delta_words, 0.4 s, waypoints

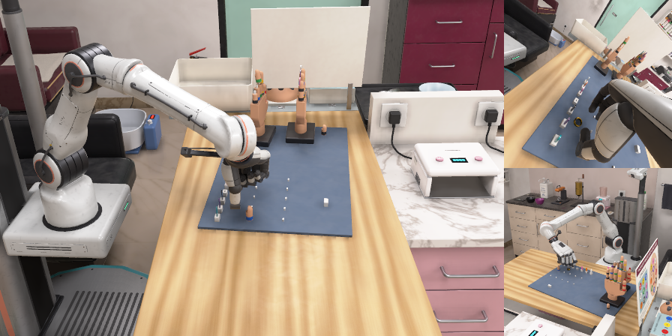R -53 782 1201, 1 100 5, 13 -5 99, 25, tips 23 34 154, 23 99 157, 9 62 105, -14 57 94, -30 55 85. Base. Camera 823, -1 50 87, 100 2 0

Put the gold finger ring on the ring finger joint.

R left 11 down 24 away 8 ccw 1 open 1t500500500i500500500m500500500r500500500l500500500 B500500500
